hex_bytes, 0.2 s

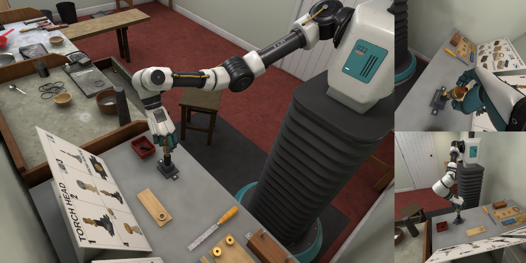R -66 669 599, 0 100 1, 53 1 -85, 38, tips 15 20 125, 24 73 125, 6 74 126, -10 40 66, -22 39 59. Base. Camera 828, 4 71 70, 100 -6 0

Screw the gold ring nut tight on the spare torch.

7FB8008037F77FB61199D800800800800800800800800800800800800800800800800800800
